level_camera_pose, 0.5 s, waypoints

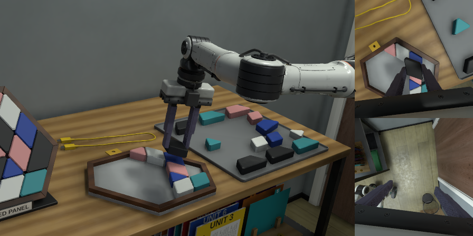R 968 466 1800, 0 100 0, 93 0 38, 128. L 66 608 1247, -9 100 -3, 94 9 33, 46. Base. Camera 692, 4 39 92, 99 -11 0
R742617700500600500593500538128 L516652562491600497594509533046 B500500500

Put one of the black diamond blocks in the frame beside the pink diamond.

L506656555500600500598500518036
